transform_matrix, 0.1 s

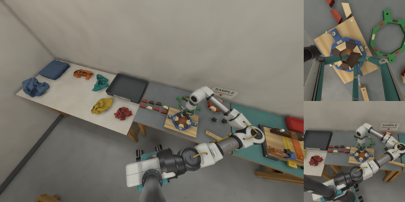R 370 -400 144, 0 0 -100, 3 -100 0, 26, tips 0 -26 199, 11 11 196, -11 11 197. Base. Camera 51 -24 1044, 49 -9 -87, -19 -98 -1
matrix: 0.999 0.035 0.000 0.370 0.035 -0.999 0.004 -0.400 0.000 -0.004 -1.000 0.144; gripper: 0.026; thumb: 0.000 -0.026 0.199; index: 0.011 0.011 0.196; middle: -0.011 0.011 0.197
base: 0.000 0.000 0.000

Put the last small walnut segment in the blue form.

matrix: 0.968 0.250 -0.002 0.354 0.250 -0.968 -0.003 -0.441 -0.003 0.002 -1.000 0.097; gripper: 0.011; thumb: 0.000 -0.011 0.195; index: 0.005 0.002 0.193; middle: -0.005 0.002 0.194
